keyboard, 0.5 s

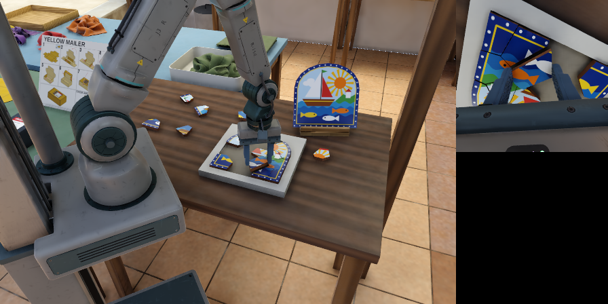R 65 638 773, 0 100 0, -99 0 -11, 53. Base. Camera 690, -2 62 79, 100 3 0

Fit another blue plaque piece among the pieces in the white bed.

> d2 f10 x10
